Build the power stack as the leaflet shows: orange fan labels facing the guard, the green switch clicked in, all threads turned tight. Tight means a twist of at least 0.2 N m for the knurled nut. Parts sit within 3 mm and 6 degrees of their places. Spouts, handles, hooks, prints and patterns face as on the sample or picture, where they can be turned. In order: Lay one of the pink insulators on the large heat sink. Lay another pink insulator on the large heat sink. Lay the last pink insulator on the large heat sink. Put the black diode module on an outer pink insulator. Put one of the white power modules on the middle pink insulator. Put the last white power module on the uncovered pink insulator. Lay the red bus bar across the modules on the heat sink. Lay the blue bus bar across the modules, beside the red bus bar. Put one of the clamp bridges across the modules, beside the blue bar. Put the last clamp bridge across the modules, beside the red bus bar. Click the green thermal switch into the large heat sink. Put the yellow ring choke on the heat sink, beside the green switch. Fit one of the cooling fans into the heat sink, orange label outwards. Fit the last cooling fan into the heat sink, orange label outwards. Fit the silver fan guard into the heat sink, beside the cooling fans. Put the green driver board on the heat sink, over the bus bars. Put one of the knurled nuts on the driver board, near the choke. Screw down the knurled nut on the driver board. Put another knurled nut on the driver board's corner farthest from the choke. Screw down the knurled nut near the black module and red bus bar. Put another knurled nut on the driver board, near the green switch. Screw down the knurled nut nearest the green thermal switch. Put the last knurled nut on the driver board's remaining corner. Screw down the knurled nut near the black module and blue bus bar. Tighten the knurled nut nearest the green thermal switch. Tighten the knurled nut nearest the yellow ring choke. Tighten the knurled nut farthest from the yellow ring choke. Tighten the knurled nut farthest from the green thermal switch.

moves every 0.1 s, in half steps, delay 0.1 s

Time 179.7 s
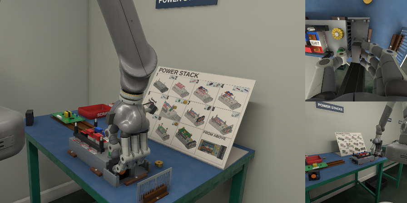C514 R482579408487598514566519428029t500472676i530524678m500525678r470525678e448427371

hold
R500494500
R498484500500498500500
R496462502500496500500
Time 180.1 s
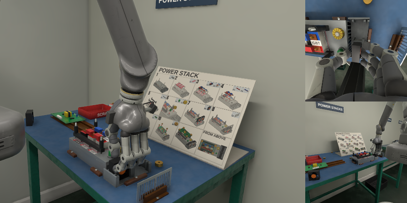C514 R482578408487598513567519428029t500472676i530526678m500525678r470526678e446426371

R492440508502492498500t500497500i500503500m500504500r500503500
R480430518502478494500
R465432529504464492500t500497500
R451450543504450490500
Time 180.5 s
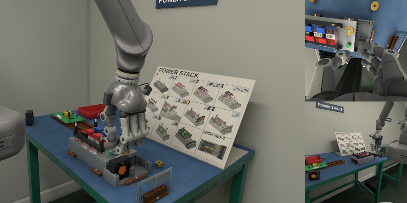C514 R477563412489598514578517440035t500470676i530528678m500529678r470529678e430420370

R441472551506438488500
R439490555506434488500
R439498555504434488500
R437500555504432486500
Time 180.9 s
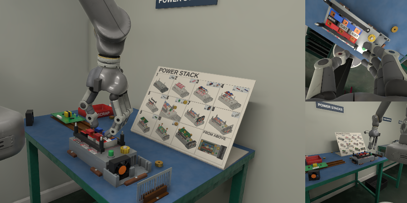C514 R464560424493599512599509486037t500469676i530528678m500529678r470529678e420418372

R435500555504432486500
R435500555504432488500
R437500557502432488500
R439500557502434488500
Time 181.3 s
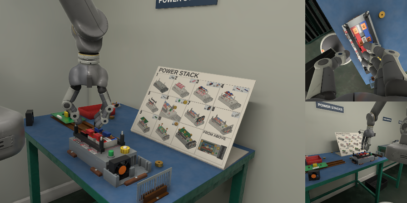C514 R450560436497599511592498539037t500469676i530528678m500529678r470529678e415417374

R437500555502434488500
R437500555500434488500
R437500555500432488500
R437500557498432488500e522506520
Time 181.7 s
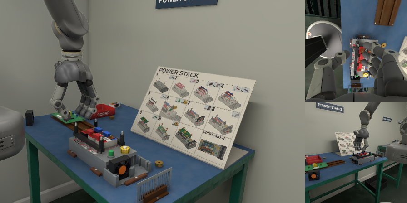C514 R435560449501599511559490580037t500469676i530528678m500529678r470529678e415418378

R437500557498434488500e528510526
R439500555498434488500e527510534
R437500555496432488500
R437500555496434488500
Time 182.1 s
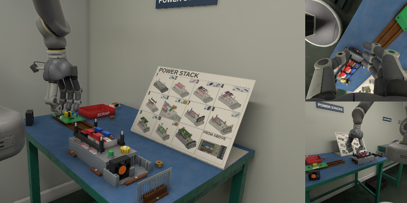C514 R421559461506599510510489599037t500469676i530528678m500529678r470529678e422420386

R437502557496434488500
R435500555494432488500
R435500555492432488500
R437500555492434488500
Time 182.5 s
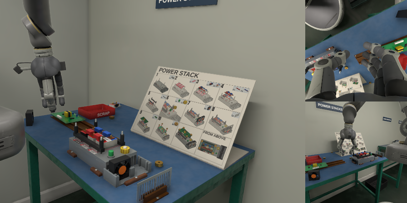C514 R407560474511599509457496590037t500469676i530528678m500529678r470529678e426425399

R437500555492434488500
R437500555492432488500
R437500555490434488500
R437500555488434490500
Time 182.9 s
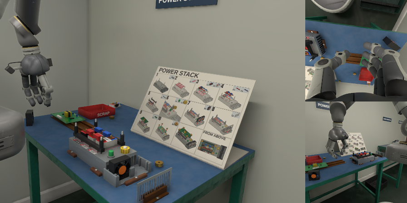C514 R393560486516598509418508557037t500469676i530528678m500529678r470529678e425432414

R437500555488434490500e489544566
R437504555488434488500
R437512555488434490500
R439530553488436490500
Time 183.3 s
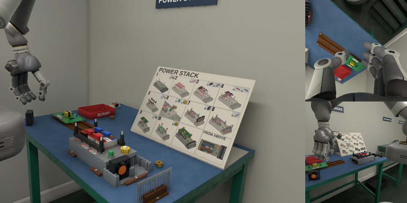C514 R378561499520598507402519507037t500469676i530528678m500529678r470529678e421443429

R445546549488440490500
R455552537492454492500
R472550526494470496500
R486534512498482498500
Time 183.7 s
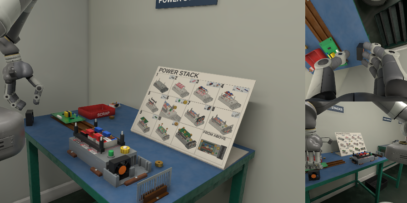C514 R368572507523597507407524471037t500469676i530528678m500529678r470529678e412455442

R496518504
R498506500
hold
R502500500
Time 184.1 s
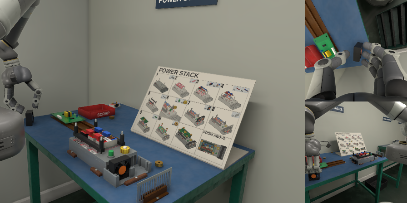C514 R368574508523597508408525468037t500469676i530528678m500529678r470529678e412456443

hold
hold
hold
R502502500
R502506500
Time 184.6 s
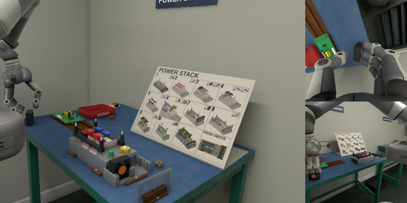C514 R368574508523597508408525468037t500469676i530528678m500529678r470529678e412456443

R502514500
R500520500
R500522500
R500520500
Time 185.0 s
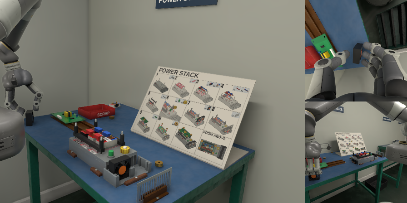C514 R368578508523597508408525469037t500469676i530528678m500529678r470529678e412458444

R500514498e508512508
R500508498e508508506
Re502502502
hold
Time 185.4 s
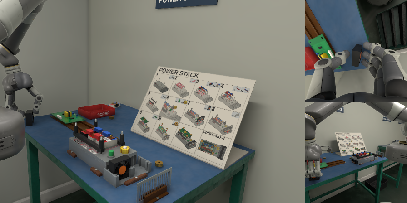C514 R368581508523597508408525469037t500469676i530528678m500529678r470529678e412460445

Rt500504500i500495500m500495500r500495500
Rt500510500m500494500r500494500
Rt500505500i500495500m500494500r500494500
Rt500505500i500494500m500494500r500494500
Rt500501500i500499500m500498500r500498500
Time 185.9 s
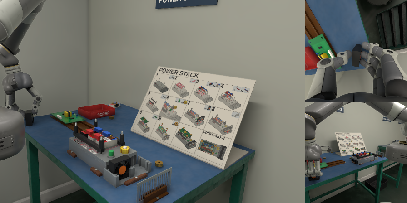C514 R368580508523597508408525469025t500475676i530523678m500523679r470523679e412460445

Rt500506498i500497499m500497499r500497499
Rt500512496i500496498m500495498r500495498
Rt500515494i500494497m500493497r500493497
Rt500512495i500495498m500492497
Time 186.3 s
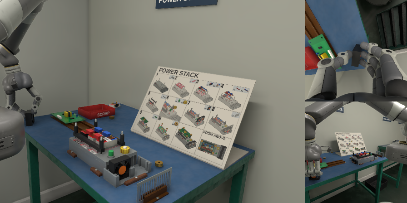C514 R368580508523597508408525469021t500479675i530518676m500524679r470521678e412460445

Rt500511496i500496499m500489496r500492497
Rm500488496
hold
hold
R500492500
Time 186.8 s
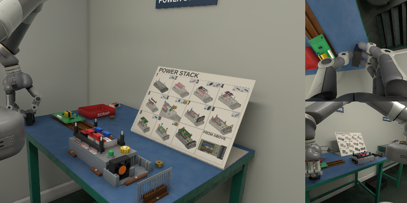C514 R368580508523597508408525469020t500480674i530514675m500524678r470521678e412460445

R502482498500502502500
R510460492502510502500
R522438486504520502500
R540420473508534506500
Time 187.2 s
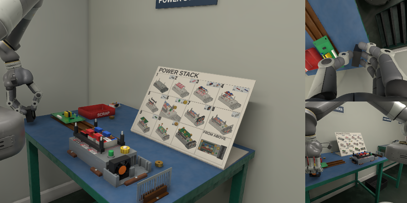C514 R370572506522597508406524476020t500480674i530514675m500524678r470521678e415454441

R559414461512550508500
R571412453514562510500
R575418449512568510500
R575436449512568510500
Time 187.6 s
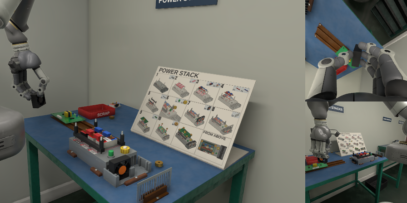C514 R385553497519598509404516522020t500480674i530514675m500524678r470521678e423436421

R575456449512568512500e522450410
R577476447510568512500e515460420
R579492449510570510500e503466426
R575498451510570510500t500509497m500487496r500491497e495470432
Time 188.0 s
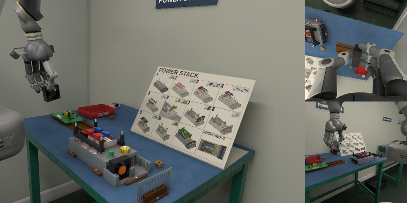C514 R402547485515598510428504569020t500480674i530514675m500524678r470521678e426426402

R575500449508568512500
R577500447508568512500
R577500449508568510500
R575498449508568510500
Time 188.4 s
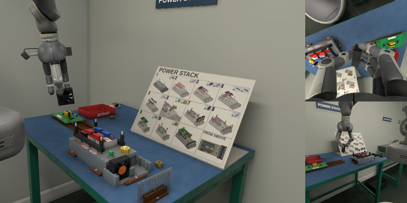C514 R419547474511599510474493596020t500480674i530514675m500524678r470521678e422421388

R575498449506568510500
R575500449506568512500
R577500449506568512500
R577500449504568510500
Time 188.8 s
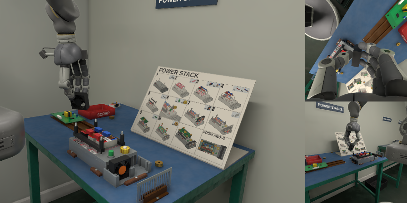C514 R436547463507599510528488595020t500480674i530514675m500524678r470521678e416418379

R575500451504568510500
R575500449504568512500
R575498447504568512500
R575498449502568512500
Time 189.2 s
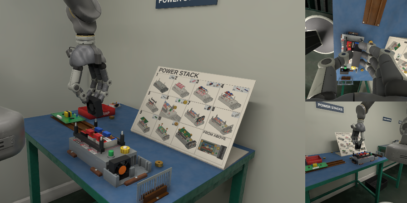C514 R453547451503599511574490567020t500480674i530514675m500524678r470521678e414417375

R575500449500568512500
R577500449500568510500
R577500449500568510500
R575500449500568512500
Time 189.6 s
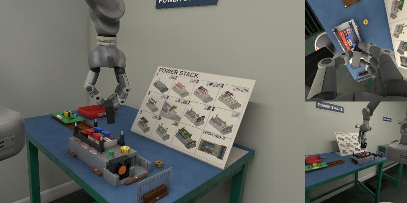C514 R470547440499599511598499520020t500480674i530514675m500524678r470521678e419418374

R575500451500568512500
R575504449498568512500
R573512449498568512500e550510491
R567530455498562510500
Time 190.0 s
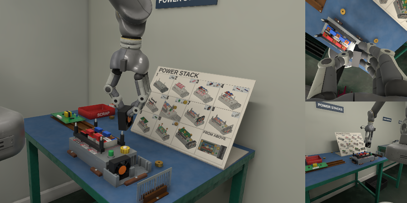C514 R487548429495599512594509466020t500480674i530514675m500524678r470521678e428419372

R559548461496552508500
R540564475496536506500t500509497
R522572486498520502500
R508566494500508500500
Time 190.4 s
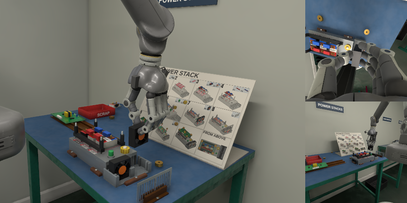C514 R497562422493599512579513440020t500480674i530514675m500523678r470521678e443425374

R500554500
R498536502
R498518500
hold
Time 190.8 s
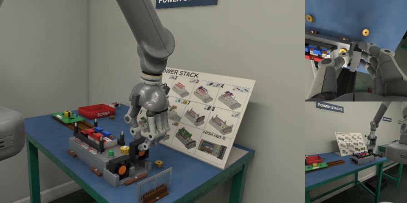C514 R497570422493599512579513440020t500480674i530514675m500523678r470521678e449428375

hold
hold
hold
Rt500508498m500487495
hold
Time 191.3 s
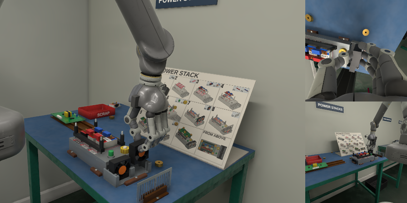C514 R497570422493599512579513440020t500480674i530514675m500523678r470521678e449428375

hold
R500502502500502500500
R498506504498506500500
R496508504494510500500t500510497
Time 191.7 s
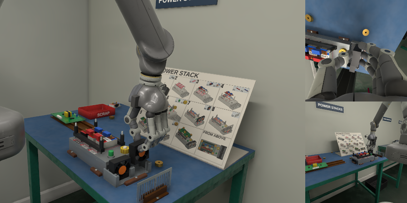C514 R497571422493599512578512439021t500479675i530514675m500523678r470520678e449428376

R496508504496508500500
R498510502
R500510498
R500512500
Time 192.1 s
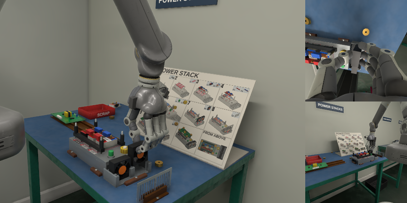C514 R496573423494599510575511435020t500479675i530514675m500522678r470520677e450428378

R500514502
R500496502
Rt500511497m500489497r500495499
hold
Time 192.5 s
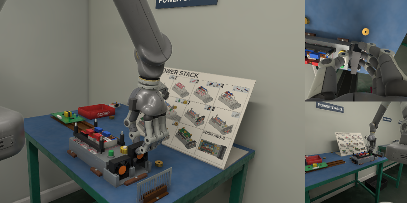C514 R496573423494599510575511435020t500478675i530514675m500522677r470519677e449428378

hold
hold
hold
R500498500
R500496500t500509497
